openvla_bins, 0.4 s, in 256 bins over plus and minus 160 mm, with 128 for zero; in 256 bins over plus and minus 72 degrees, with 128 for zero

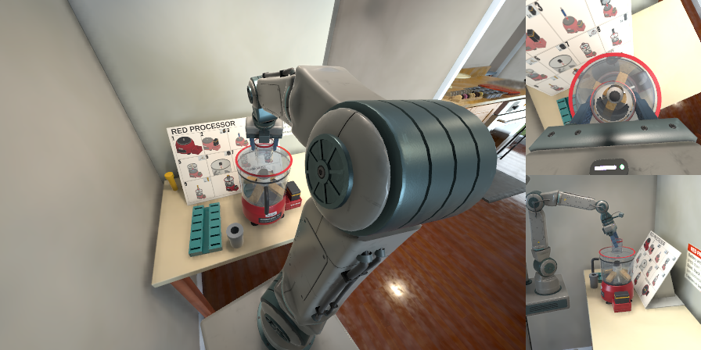R 4 -101 623, 0 45 89, 100 1 0, 66. Base. Camera 684, 0 -75 -66

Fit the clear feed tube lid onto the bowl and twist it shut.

128 135 135 128 128 128 130 128 128 128
